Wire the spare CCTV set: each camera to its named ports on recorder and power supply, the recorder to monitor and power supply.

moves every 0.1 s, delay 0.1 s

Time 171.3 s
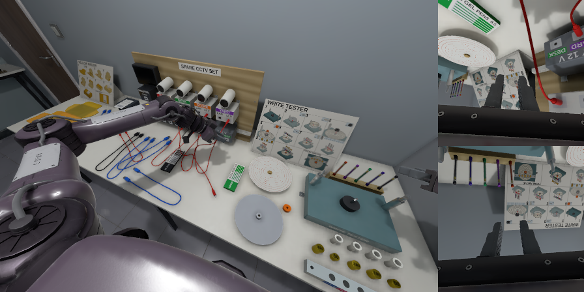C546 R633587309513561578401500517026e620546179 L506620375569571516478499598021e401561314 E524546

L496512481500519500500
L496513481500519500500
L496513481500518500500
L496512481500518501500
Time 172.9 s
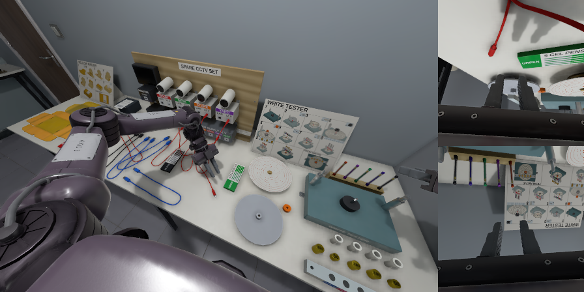C546 R633587309513561578401500517026e620546179 L496645342542574448578500563021e420561325 E524546

L493515482502517502500
L494513484501515501500
L494510488501512500500
L495506492501508500500
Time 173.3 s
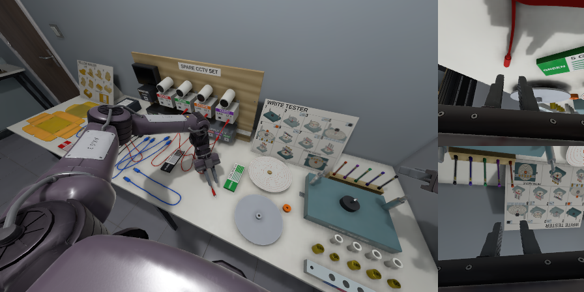C546 R633587309513561578401500517026e620546179 L493652334526576440592500540021e429561329 E524546

L497503495501504501500
hold
L499499499500500500500
L499499499
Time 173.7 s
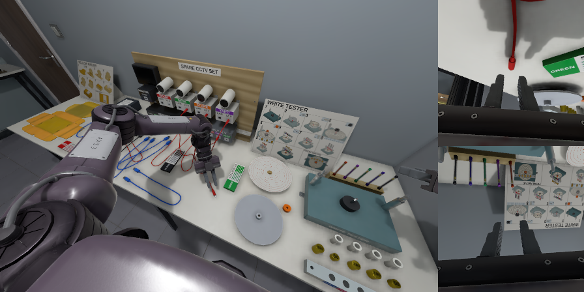C546 R633587309513561578401500517026e620546179 L493653333523577440593500536021e430561329 E524546

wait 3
L500500499
hold
hold
L499499499
hold
L500502497
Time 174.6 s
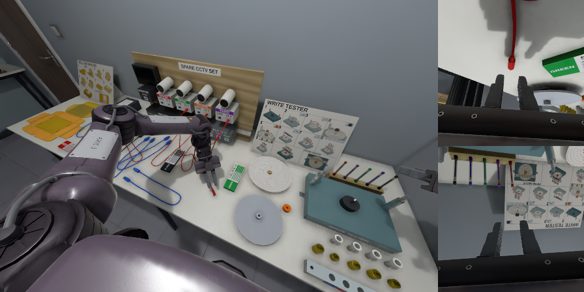C546 R633587309513561578401500517026e620546179 L493653333523577440593500536021e430561329 E524546

L502508494
L502513492
L502515492
L501515494
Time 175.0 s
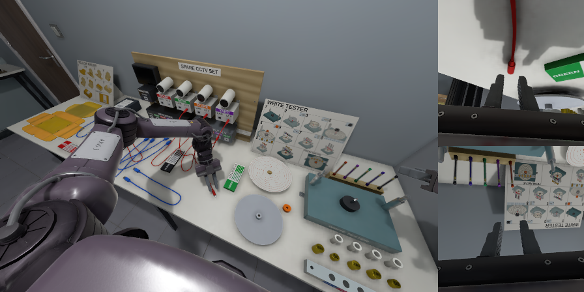C546 R633587309513561578401500517026e620546179 L494658330523577440593500536021e430564329 E524546

L500513497499500499500e509504502
L500509498
L500503499
hold
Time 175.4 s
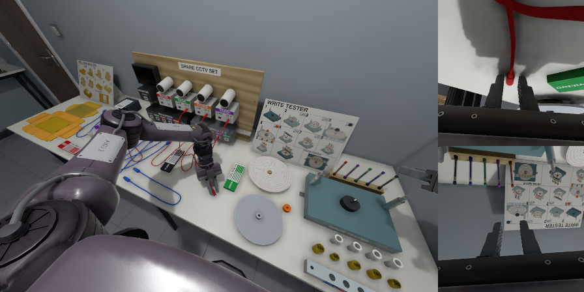C546 R633587309513561578401500517026e620546179 L495662330524576439593500536021e432565329 E524546

hold
L499499499501500500479
hold
L499500500
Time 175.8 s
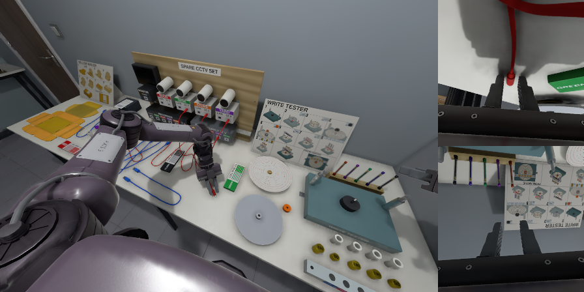C546 R633587309513561578401500517026e620546179 L495662330524576440593500536021e432565329 E524546

hold
hold
hold
L499495499500499500500
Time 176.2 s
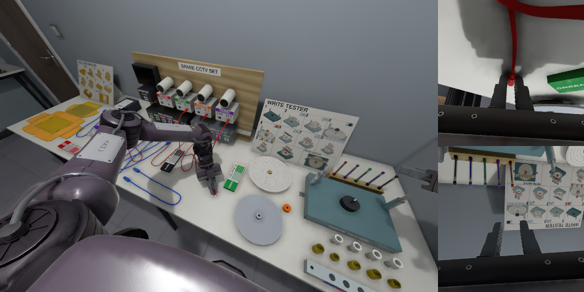C546 R633587309513561578401500517026e620546179 L495662330524576440593500536011e432565329 E524546

L500486500500498500500
L501481502500494500500
L502481504500488500500
L503484505500484500500
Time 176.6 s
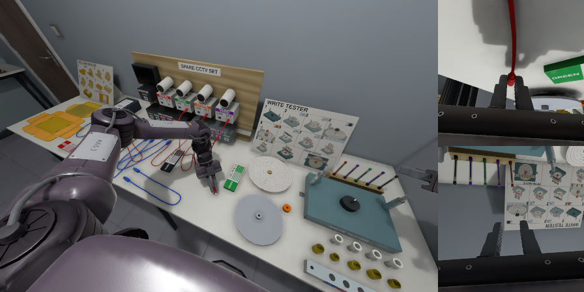C546 R633587309513561578401500516026e620546179 L495655331529577443589500546011e425563327 E524546

L503488506500482500500
L503491507500481499500
L504494508500481499500
L504495508500481500500
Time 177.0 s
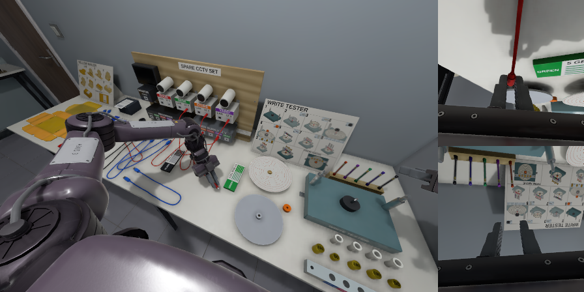C546 R633587309513561578401500517026e620546179 L497651334544576453572500569011e414564322 E524546

L504494509500481500500
L504494510500481500500
L504495510500482500500
L503495511500482500500
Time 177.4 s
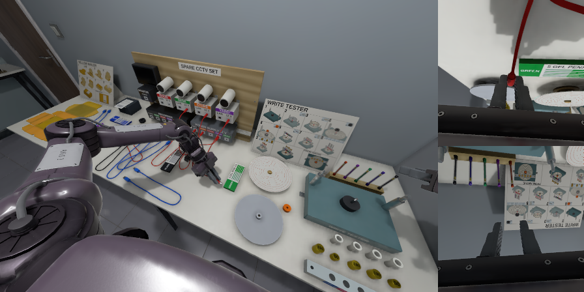C546 R633587309513561578401500517026e620546180 L500649339556577468550500587011e407565317 E524546

L503495513500481500500
L504495514500481499500
L504495514501481499500
L504495515501481500500
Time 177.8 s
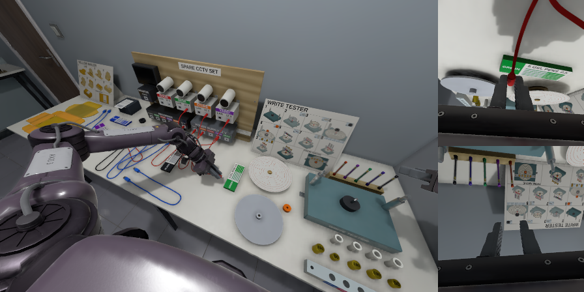C546 R633587309513561578401500517026e620546180 L501647344562576483526501597011e402565314 E524546

L505495515500482500500
L504496516500482500500
L504496516500481500500e500499500
L504497516500481500500
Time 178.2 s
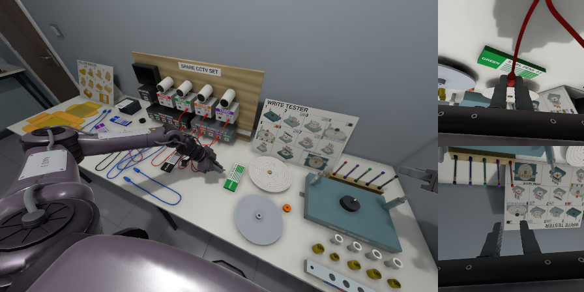C546 R633587309513561578401500517026e620546180 L504645353564577504493501600011e400565311 E524546

L504496517501482500500
L504497517501482500500
L504497517500481500500
L503498517500481500500
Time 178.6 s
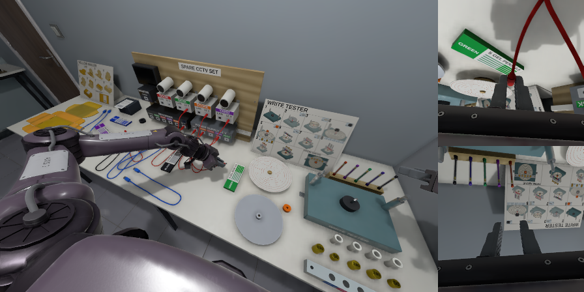C546 R633587309513561578401500517026e620546180 L506645360561577520469500595011e400566312 E524546

L503498518500481500500
L503498519500481500500
L503499520501482500500
L502500522501482500500
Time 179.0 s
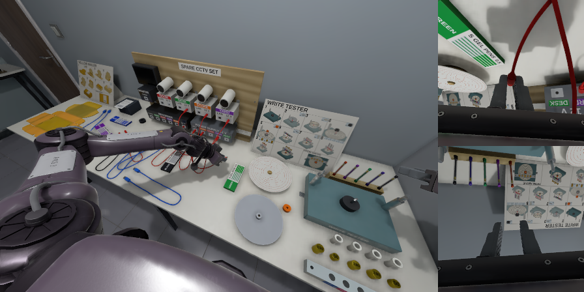C546 R633587309513561578401500517026e620546180 L508644370551577539440500580011e405569315 E524546

L501500525500481500500e518504512
L501501528500481500500
L501503532500481500500
L499505535500482500500
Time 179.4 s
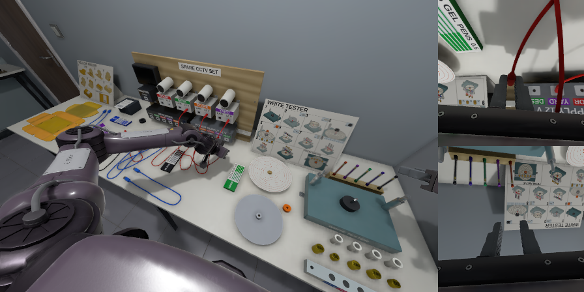C546 R633587309513561578401500517026e620546180 L509645383538577552419500559011e413572320 E524546

L498507539501484500500
L497507536501488500500
L498505526500493500500
L498503514500496500500
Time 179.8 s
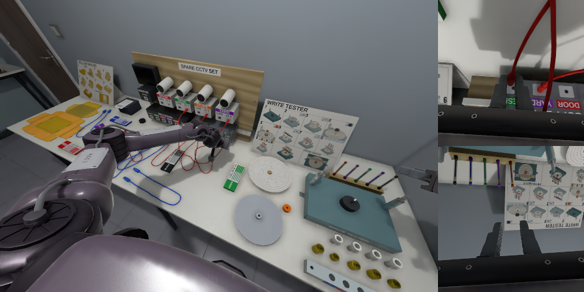C546 R633587309513561578401500517026e620546179 L508648398527577558409500543011e422575323 E524546

L498500505
hold
hold
hold
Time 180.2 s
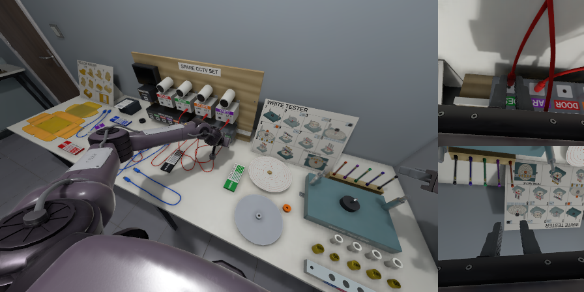C546 R633587309513561578401500517026e620546179 L508649399526577559409500541011e423576323 E524546

L501500501
L502500503
L502500504500499500500
L501499505e509498504
L502499506500500500500
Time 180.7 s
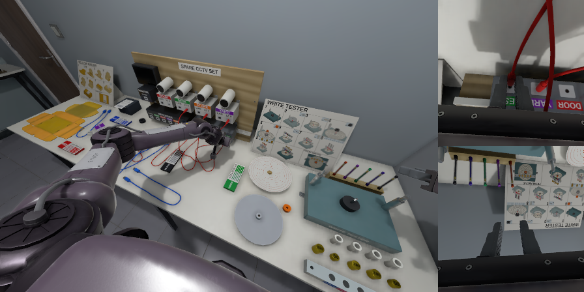C546 R633587309513561578401500517026e620546179 L509649401526577559409500541011e425576324 E524546

L503499507
L503499507
L503497509501500499500
L504497511503500498500
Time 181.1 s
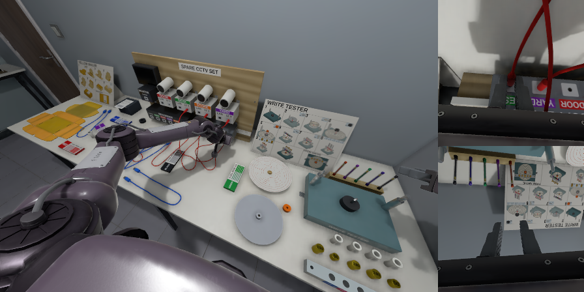C546 R633587309513561578401500517026e621546180 L510649404526577558409500541011e429576326 E524546

L503497510
L503496509
L503496509503499498500
hold
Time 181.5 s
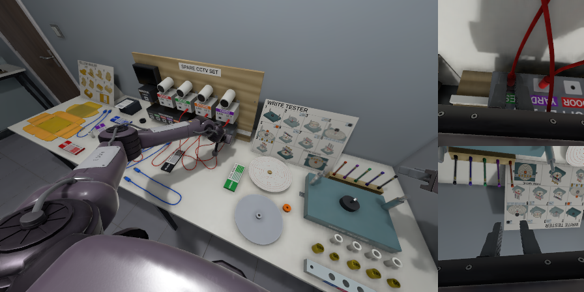C546 R634587309513561578401500517026e621546180 L511649405526577559409500541011e429576326 E524546

hold
hold
L501498504501500499500
L499499500501500500514
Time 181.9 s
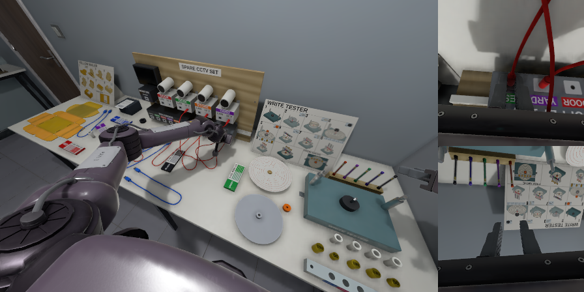C546 R634587310513561578401500517026e621547181 L511649406526576559409500541011e430576326 E524546

L499500499501500500500
hold
hold
hold
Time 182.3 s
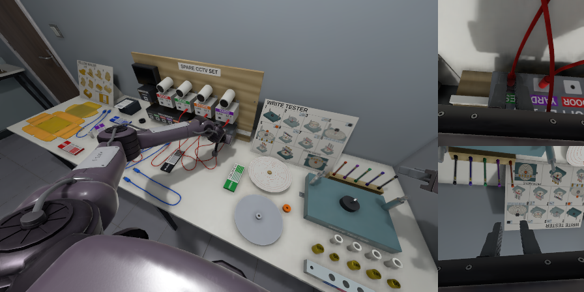C546 R633587309513561578401500517026e620546180 L511649404526576559409499541012e428576325 E524546

L499499499
L498498498
L497492495
L496486491
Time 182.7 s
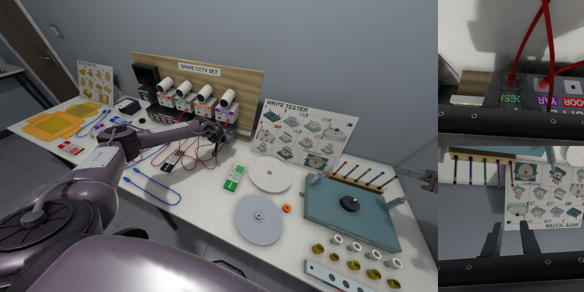C546 R633587309513561578401500517026e620546179 L510648404526576560409499541025e427575325 E524546

L493481482501502499500
L490480473502503499500e475490493
L486475467503504498500e469487489
L484470465503504498500
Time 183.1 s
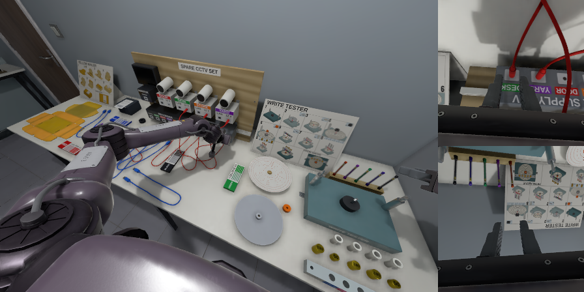C546 R633587309513561578401500516026e620546179 L507640395529574560410499544025e415571321 E524546

L483464468503504498500
L483460474503505498500
L482456482503505499500
L479454489503504498500
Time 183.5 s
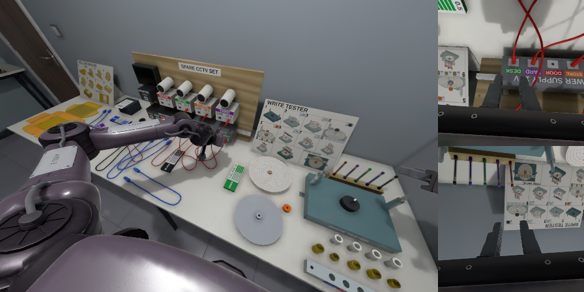C546 R633587309513561578401500516026e620546179 L501626383535571562413500549025e404566315 E524546

L476454495503505498500
L473455499503506498500
L469458502503506498500
L467462503503505498500
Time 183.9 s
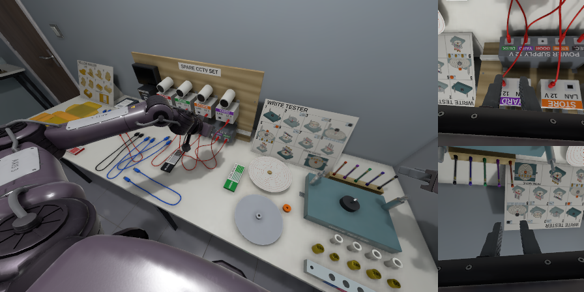C546 R633587309513561578401500516026e620546180 L491606380541567562417499556025e393558306 E524546

L467466502502505498500
L469471502502505498500
L476479501502503498500
L484487500501502499500
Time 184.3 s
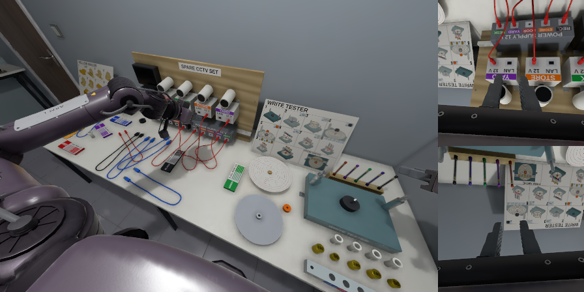C546 R633587309513561578401500517026e621546180 L476591382548563561422500562025e384552293 E524546

L492493500
hold
hold
hold
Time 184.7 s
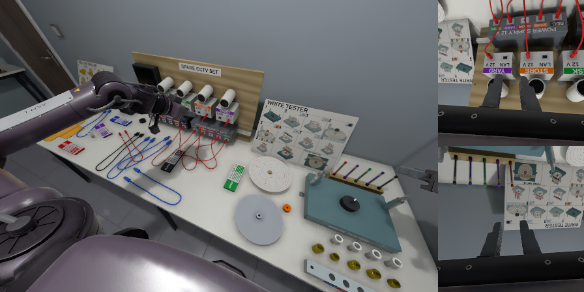C546 R634587309513561578401500517026e621546180 L472587382550562561423500564025e382551290 E524546

hold
B500503500
B500508500
B500513500
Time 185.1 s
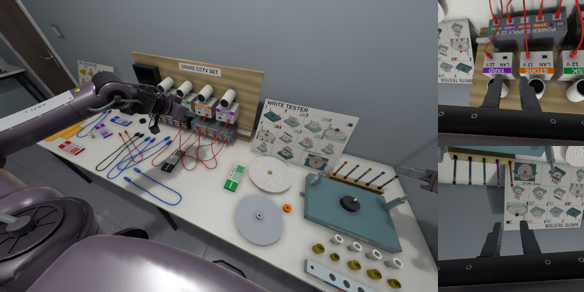C546 R633587309513561578401499517026e620546180 L472587382549562561423499564025e381551290 E524546

L497500501500500499500 B500519500
B500524500
B500529500
B500534500
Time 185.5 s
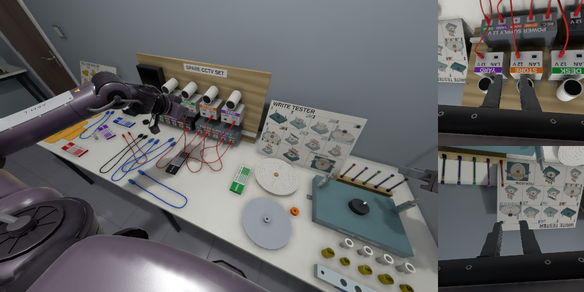C546 R633587309513561578401500516026e620546180 L472587382550562561423500564025e382551290 E524546

B500538500
L498500499 B500542500
B499546501
B499550501
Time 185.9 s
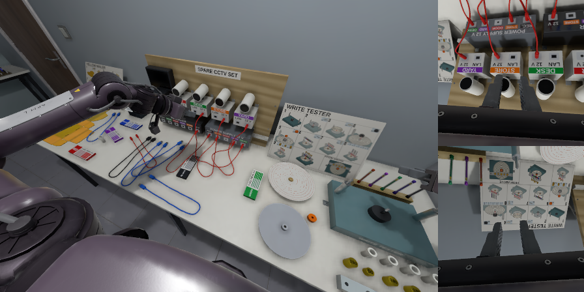C546 R633587309513561578401500516026e620546180 L472587382550562561423500564025e381551290 E524546

B500554500
B500557500
B500560500
B500562500
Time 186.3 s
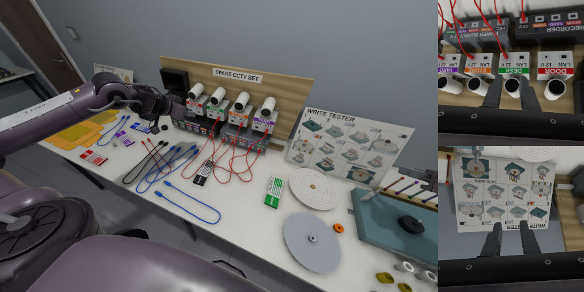C546 R633587309513561578401500517026e623546179 L472587382550562561423500564025e385551288 E524546

B500564500
B500565501
B500567501
B500568500
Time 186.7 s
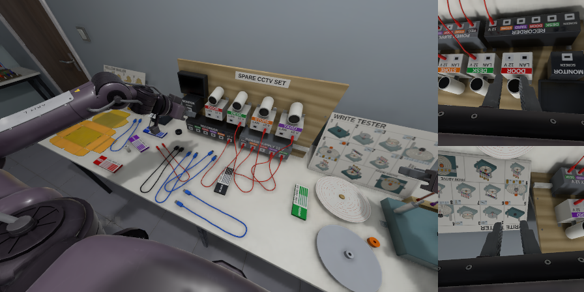C546 R633587309513561578401500517026e620546180 L472587382550562561423500564025e382551290 E524546

B500568500
B499567500
B499567500
B500566500
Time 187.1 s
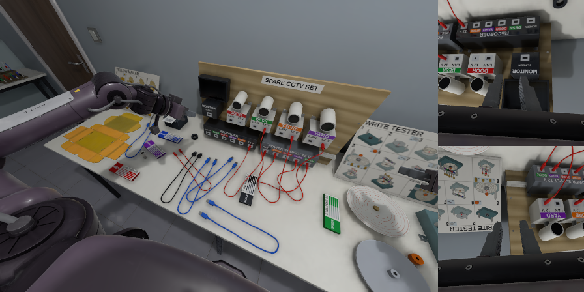C546 R633587309513561578401500517026e621546180 L472588382550562561423500564025e382551289 E524546

B500565501
B500562501
B500560500
B500558500
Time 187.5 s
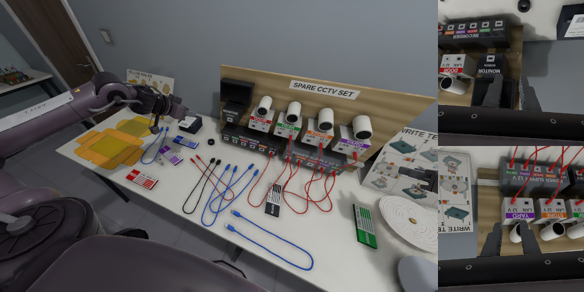C546 R634587309513561578401500517026e621546180 L472588382550562561423500564025e383551289 E524546

B500555500
B500551500
B500548500
B500544501
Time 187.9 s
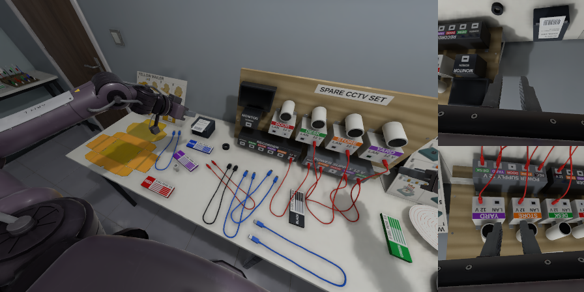C546 R634587309513561578401500517026e621546180 L472588382550562561423500564025e383551289 E524546

B500539501
B499535500
B499530500
B500525500
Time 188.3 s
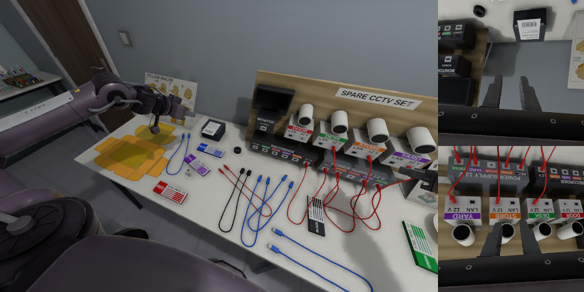C546 R634587309513561578401500517026e621546179 L472588382550562561423500564025e383551289 E524546

B500520500
B500515500
B500509500
B500504500
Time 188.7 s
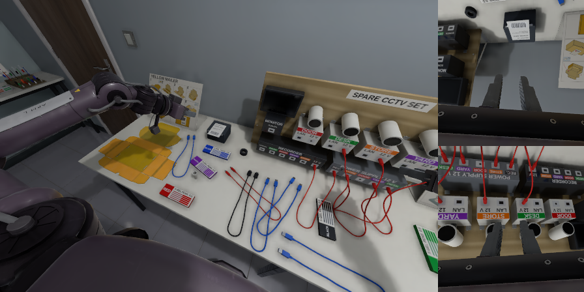C546 R634587309513562578401500517026e621546179 L473588382550562561423500564025e383551289 E524546

hold
hold
hold
hold
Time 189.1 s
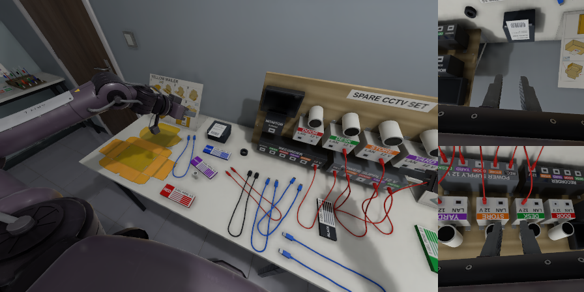C546 R633587309513561578401500517026e620546180 L472587382550562561423500564025e382551290 E524546

hold
R494505503499502500497
R490513506498504500500
R484523512497507501500
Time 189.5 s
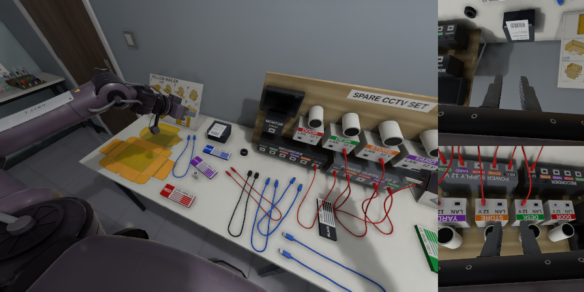C546 R631590311515563576402500519026e622550183 L472587382550562561423500564025e382551290 E524546

R478530516497510501500
R474535518496511501500
R472537519495511501500
R472537520495511501500
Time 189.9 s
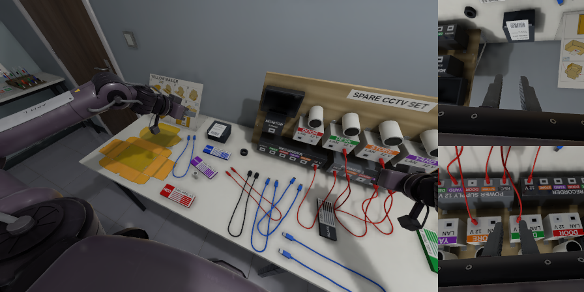C546 R621605319525568569406499535023e625568199 L472588382550562561423500564025e382551289 E524546

R472537519496512501500
R472538518496511502500
R473538519497510502500
R474539519497510501500e482526540
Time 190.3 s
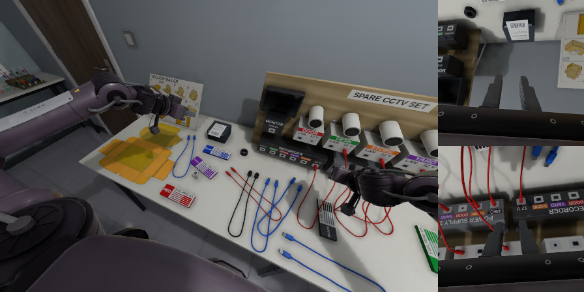C546 R609623328534572560413500550023e620584219 L472588382550562561423500563025e382550289 E524546

R474540518497509501500e480523537
R474539519498509502500e479521533
R474539519498509502500
R476536517499508501500
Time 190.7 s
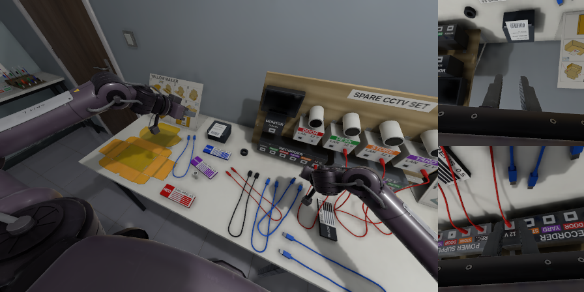C546 R598638336540575552420500561023e614591231 L472587382550562561423500563025e382550289 E524546

R479532515499506501500
R485523511499505501500
R491514507500503501500
R496507502
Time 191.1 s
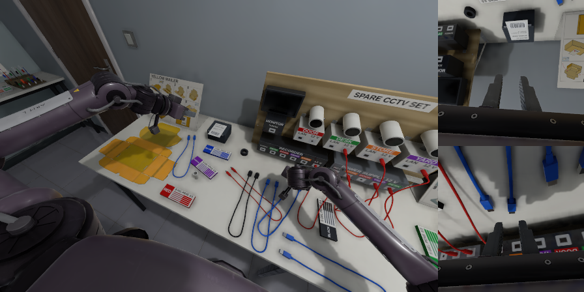C546 R590652343544577547427500568023e604597242 L472587382550562561423500563025e382550289 E524546

hold
R500499499500500500500
hold
R500499499
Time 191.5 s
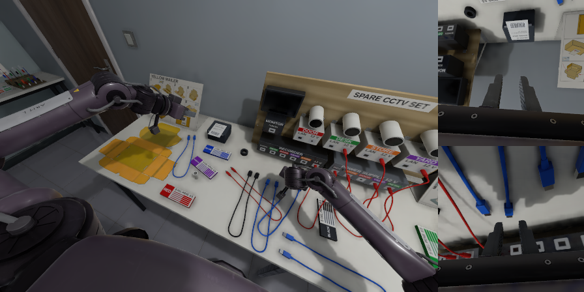C546 R589653343544577547427500568023e604597242 L472587382550562561423500564025e382550289 E524546

hold
R501499498
R502499498
R503499498
R503499498
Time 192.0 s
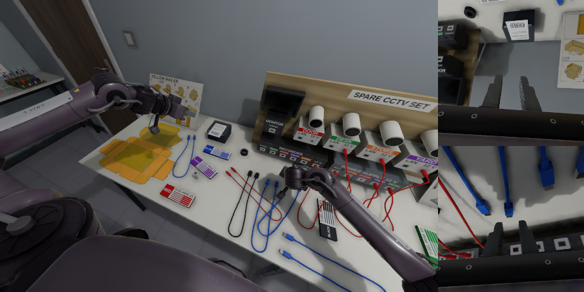C546 R590653343544577547427500568023e604597242 L472587382550562561423500564025e382550289 E524546

hold
hold
hold
R502506501501501500500
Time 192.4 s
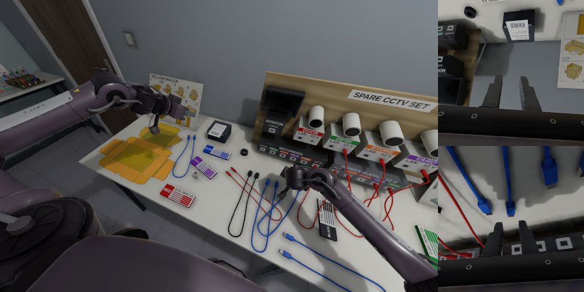C546 R590652343544577547427500568023e604597242 L472587382550562561423500564025e382550289 E524546

R504512503501502500500
R505514503500502500500
R503514503500502500500
R502513501
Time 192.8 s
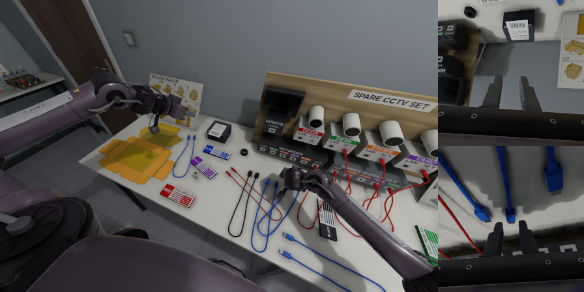C546 R592658345545577546429500570023e604596243 L472587382550562561423500564025e382550289 E524546

R502511500e500495505
hold
R501501498
hold
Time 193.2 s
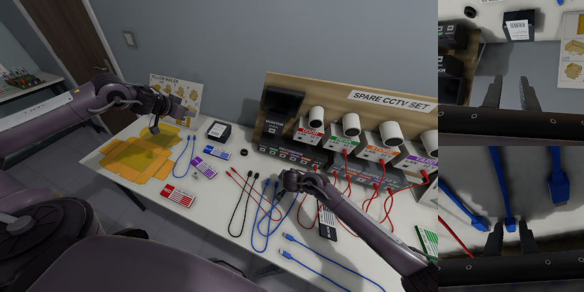C546 R592662345545577546429500570023e604595244 L472588382550562561423500564025e382550289 E524546

R500500499500500500477
hold
hold
hold
